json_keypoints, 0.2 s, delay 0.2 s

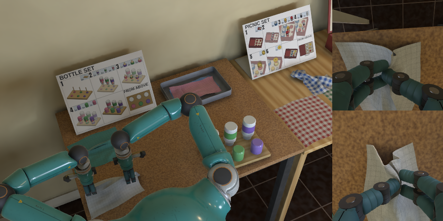R 396 22 72, 0 -1 -100, -99 15 0, 0, tips 0 7 141, 12 22 145, -12 22 145. L 407 184 67, 0 0 -100, 99 -16 0, 0, tips 0 1 140, 12 -7 145, -12 -7 145. Base. Camera -505 199 1405, 63 -26 -73, -43 -90 -6
{"right": {"points": [395.9, 23.1, 192.0, 406.1, 20.2, 72.0, 386.3, 23.1, 71.9], "thumb": [0.0, 7.1, 140.9], "index": [11.5, 21.9, 145.3], "middle": [-11.5, 22.4, 145.3]}, "left": {"points": [407.3, 184.0, 186.8, 417.0, 182.7, 66.8, 397.3, 185.9, 66.9], "thumb": [0.0, 0.8, 140.0], "index": [11.5, -6.7, 144.7], "middle": [-11.5, -6.7, 144.6]}, "base": [0.0, 0.0, 0.000]}

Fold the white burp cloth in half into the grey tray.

{"right": {"points": [395.9, 23.2, 191.8, 406.0, 20.3, 71.8, 386.2, 23.2, 71.7], "thumb": [0.0, 28.2, 124.7], "index": [11.5, 0.0, 137.2], "middle": [-11.5, 0.5, 137.1]}, "left": {"points": [407.5, 184.4, 191.7, 417.1, 183.2, 71.7, 397.4, 186.3, 71.7], "thumb": [0.0, -18.1, 127.6], "index": [11.5, 12.7, 134.3], "middle": [-11.5, 13.0, 134.2]}, "base": [-0.1, 0.0, 0.000]}
